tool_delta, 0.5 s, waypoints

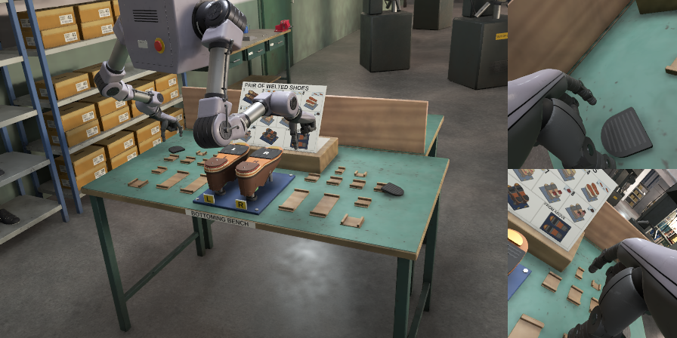R 132 617 1657, 11 99 12, 51 -16 85, 55, tips 15 -1 124, 25 94 125, 5 43 74, -11 40 66, -27 38 59. L -463 778 2257, 2 100 1, -75 2 -66, 52, tips 15 -1 124, 25 -92 126, 5 -43 74, -11 -40 66, -27 -37 60. Base. Camera 837, -3 40 92, 100 7 0

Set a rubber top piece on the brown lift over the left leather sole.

R500500500500500500501t500500500i500501500m500500500r500500500l500500500 L514501558500500500499t500500500i499500500m500500500r500501499l500500500 B500500500
